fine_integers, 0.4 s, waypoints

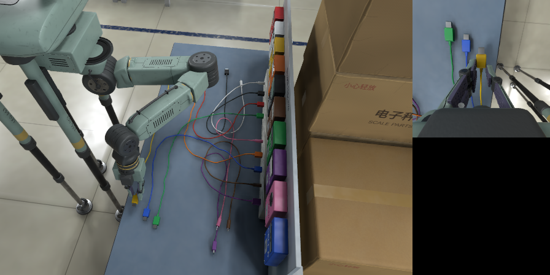R 409 -341 58, 1 -18 -98, -100 -7 0, 19. Base. Camera 693 -717 975, -8 56 -82, 99 14 0
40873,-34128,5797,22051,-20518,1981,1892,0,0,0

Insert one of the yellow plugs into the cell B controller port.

45778,-28393,8923,24996,-17202,2185,10,4,2,1
